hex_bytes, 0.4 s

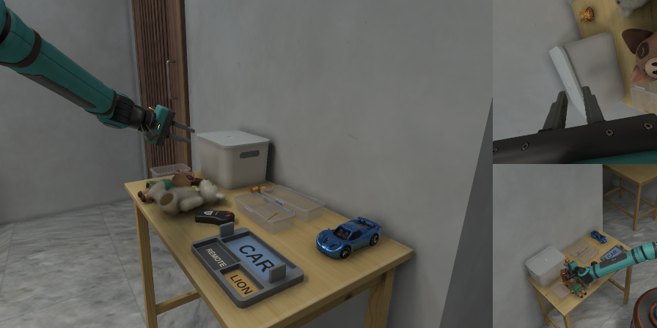R -183 180 945, 78 39 49, -40 91 -9, 26. Base. Camera 370, 0 28 96, 100 -1 0

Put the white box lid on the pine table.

6048FB923B127BC6EAC48800800800
